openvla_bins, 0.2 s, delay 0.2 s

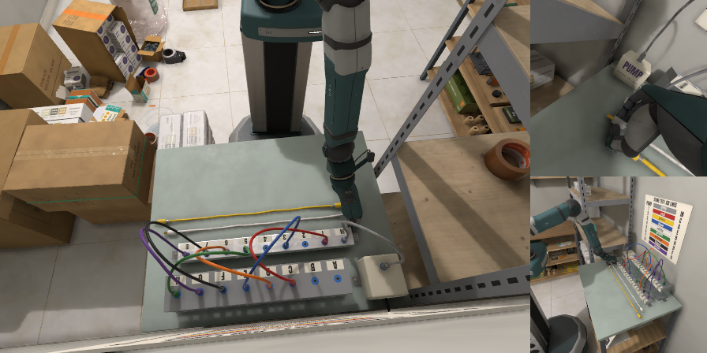R 256 116 860, 22 45 87, 9 87 -48, 6, tips 18 30 106, 18 59 108, 7 43 75. Base. Camera 827, -3 -44 -90

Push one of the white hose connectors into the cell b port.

128 128 128 128 128 128 1 128 129 126 128 127 126 128 128 126 128 128 128
